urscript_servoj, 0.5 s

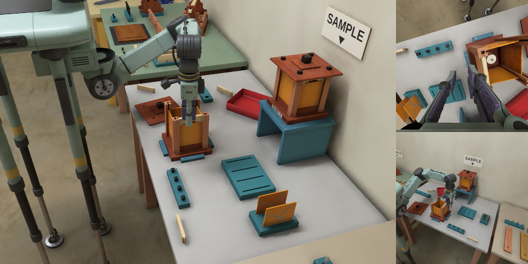R joints -8 115 69 108 -120 -101 -92, 476 -329 201, 0 0 -100, 26 97 0, 25. Torso joints 583. Base. Camera 204 -1265 859, 25 77 -59, 95 -30 2
servoj([-0.1462, 2.0009, 1.2032, 1.8814, -2.1008, -1.7590, -1.6016])
rq_move(202)
set_torso([0.583])
set_base([0.000, 0.000, 0.0000])

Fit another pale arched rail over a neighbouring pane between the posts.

servoj([0.2736, 1.8962, 1.3759, 1.6655, -1.9155, -1.7253, -1.0948])
set_base([0.000, 0.000, 0.0001])
